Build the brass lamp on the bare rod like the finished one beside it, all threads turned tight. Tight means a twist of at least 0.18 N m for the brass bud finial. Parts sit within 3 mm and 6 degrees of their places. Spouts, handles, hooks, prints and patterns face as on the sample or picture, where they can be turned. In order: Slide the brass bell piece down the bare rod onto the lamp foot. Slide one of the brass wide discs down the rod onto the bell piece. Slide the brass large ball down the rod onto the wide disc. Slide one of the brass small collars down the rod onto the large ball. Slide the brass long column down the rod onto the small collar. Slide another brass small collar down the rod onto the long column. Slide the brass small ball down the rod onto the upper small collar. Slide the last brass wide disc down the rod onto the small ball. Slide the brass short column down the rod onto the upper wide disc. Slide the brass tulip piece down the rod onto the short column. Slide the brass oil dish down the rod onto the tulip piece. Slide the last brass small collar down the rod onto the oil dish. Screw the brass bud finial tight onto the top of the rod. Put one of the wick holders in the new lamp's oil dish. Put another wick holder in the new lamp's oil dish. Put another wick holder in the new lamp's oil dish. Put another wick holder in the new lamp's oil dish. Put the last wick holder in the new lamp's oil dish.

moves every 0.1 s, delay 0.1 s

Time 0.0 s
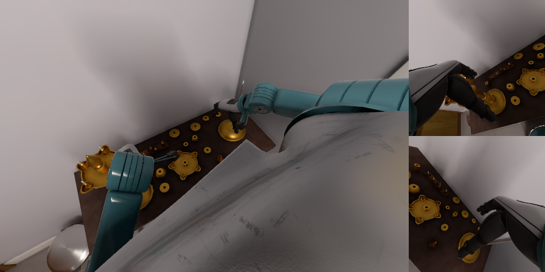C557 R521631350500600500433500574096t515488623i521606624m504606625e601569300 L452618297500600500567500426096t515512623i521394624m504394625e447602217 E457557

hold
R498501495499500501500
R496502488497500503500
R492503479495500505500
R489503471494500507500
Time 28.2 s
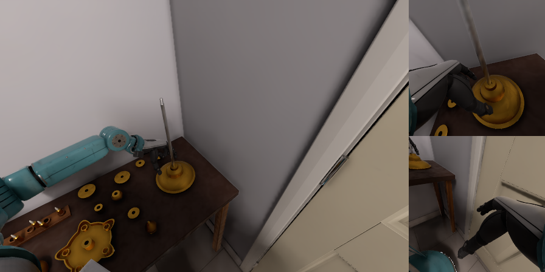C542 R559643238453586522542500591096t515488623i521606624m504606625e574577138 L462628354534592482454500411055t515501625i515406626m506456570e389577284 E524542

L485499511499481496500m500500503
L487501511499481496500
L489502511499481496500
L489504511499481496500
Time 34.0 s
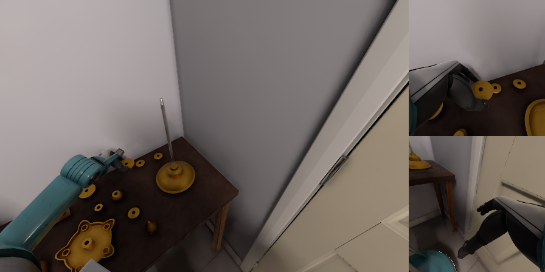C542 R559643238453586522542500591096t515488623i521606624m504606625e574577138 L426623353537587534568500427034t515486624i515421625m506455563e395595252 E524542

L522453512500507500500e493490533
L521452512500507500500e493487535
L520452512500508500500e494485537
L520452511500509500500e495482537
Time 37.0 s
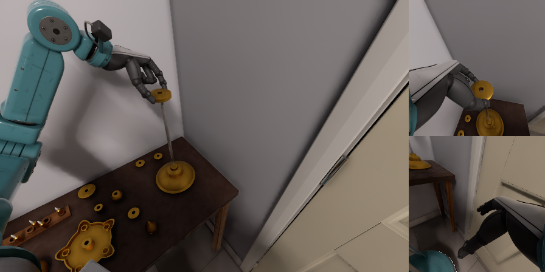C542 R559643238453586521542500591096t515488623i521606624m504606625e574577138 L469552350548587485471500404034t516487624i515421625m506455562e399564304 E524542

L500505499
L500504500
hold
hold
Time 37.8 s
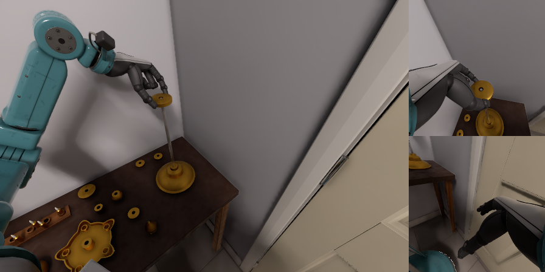C542 R559643238453586522542500591096t515488623i521606624m504606625e574577138 L469556350548587485471500404034t516487624i515421625m506455562e398566302 E524542

L500517500
L500529500
L499539500
L499545499
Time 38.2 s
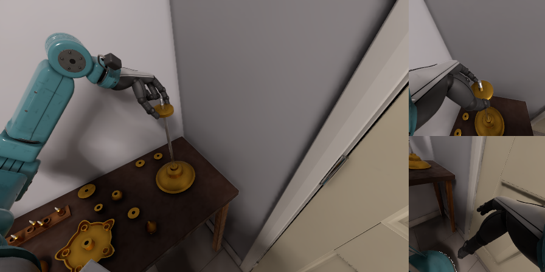C542 R559643238453586522542500591096t515488623i521606624m504606625e574577138 L469568350548586485471500404034t516487624i515421625m506455562e396572296 E524542

L500546500e500526478
L500547500
L500547500
L500546500
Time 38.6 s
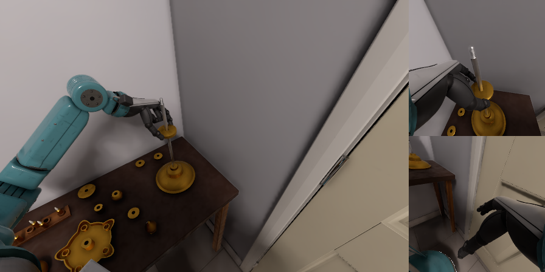C542 R559643238453586521542500591096t515488623i521606624m504606625e574577138 L469588350548586485471500404034t516487624i515421625m506455562e396583287 E524542

L500545500
L500545500
L500546499
L500546499
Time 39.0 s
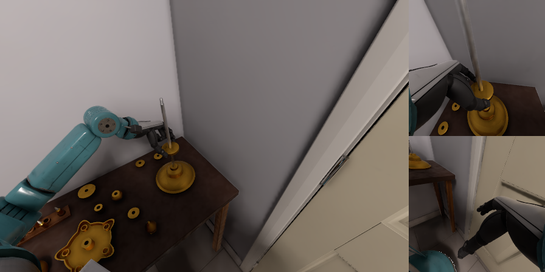C542 R559643238453586521542500591096t515488623i521606624m504606625e574577138 L469608350548586485471500404034t516487624i515421625m506455562e398590278 E524542

L500544500
L500534500
L500524500
L500514500
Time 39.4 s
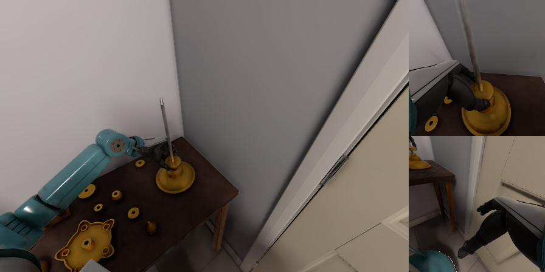C542 R559643238453586521542500591096t515488623i521606624m504606625e574577138 L469623350548587485471500404034t516487624i515421625m506455562e400594274 E524542

L500508500
L500503500
hold
hold
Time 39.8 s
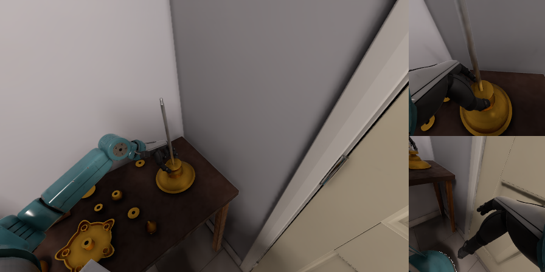C542 R559643238453586522542500591096t515488623i521606624m504606625e574577138 L469625350548587486471500404034t516487624i515421625m506455562e400594273 E524542

R500495504500498500500 Lt501489499i501510499
R500488508499495499500 Lt499500500i500500501
R500482514499493498500 L500499500t500501500i500499500
R499478518500491498500 L499498500t500502500i500499500
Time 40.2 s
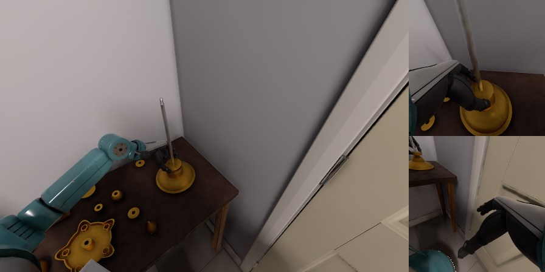C542 R559639241453587518536500593096t515488623i521606624m504606625e579578140 L469625350548587485471500404036t516488625i515419626m506455562e400594273 E524542

R499476519500490498500 L496496501t500502500i500499500
R499476517499491498500 L491493502500501500500t500503500i500498500
R501481510499493499500 L483489502499504499500t500507500i500492500m500501504
R502487503500495499500 L476487500499507497500t499507500m500501506
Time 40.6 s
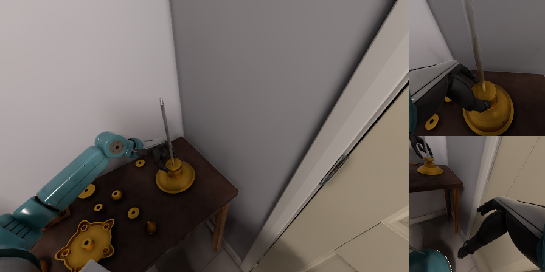C542 R558630247454588511524500597096t515488623i521606624m504606625e589579147 L465622351548586484469500405042t516492625i515415626m506455563e398592274 E524542

L469484497498511496500t499504500m500500506e483485499
L467482492498514495500m500500506
R500500500 L475485484498517495500m500500505
L487491476497518495500m500501504
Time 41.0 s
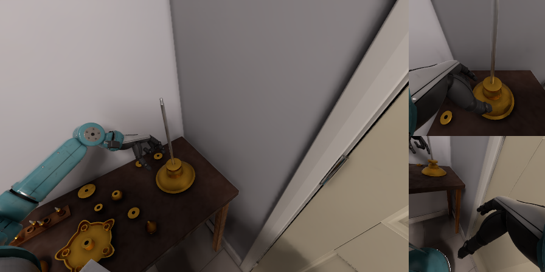C542 R559628247454588510522500598096t515488623i521606624m504606625e591578148 L453615347549582472451500413048t515496625i515410626m506456571e391586273 E524542

L503499468497518496500m500500503
L517505461498516497500
L528509458498514498500
L533510458499511499500
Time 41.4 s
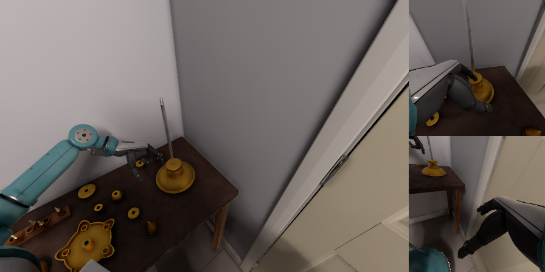C542 R559628247454588510522500598096t515488623i521606624m504606625e591578148 L458616331545579459432500427048t515496625i515410626m506456574e390587269 E524542

L535511460499509500500
L536511461500508500500
L537510462500507501500
L538508462501505501500
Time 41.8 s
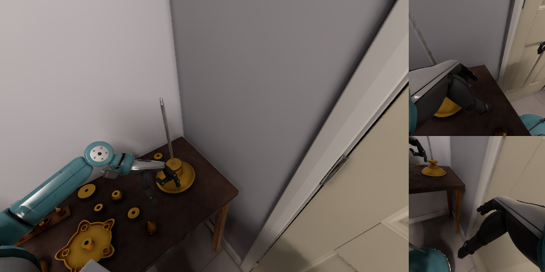C542 R559628247454588510522500598096t515488623i521606624m504606625e591578148 L473621314539579453424500436048t515496625i515410626m506456574e393591265 E524542

L539508462501504501500
L539507462502504500500e516515489
L538506462502504501500e519517489
L538505461502503501500
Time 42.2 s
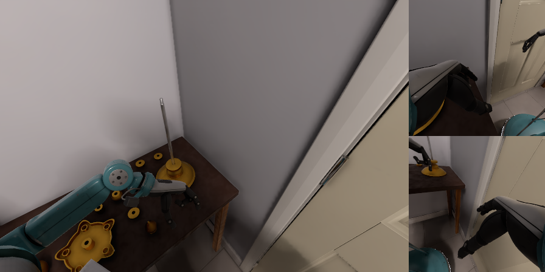C542 R559628247454588510522500598096t515488623i521606624m504606625e591578148 L489624297535581453420500440048t515496625i515410626m506456574e399597260 E524542

L538504461502503501500
L538502461502503501500
L538501461502503502500
L537500461503502502500e533517482
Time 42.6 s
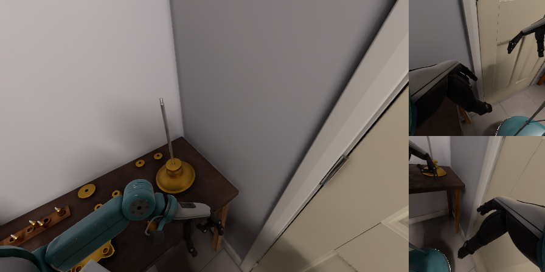C542 R559628247454588510522500598096t515488623i521606624m504606625e591578148 L505626280531583454417500444048t515496625i515410626m506456574e409604255 E524542

L533499464503502502500e531515480
L524498472502502501500
L512499486501501501500
L503500496
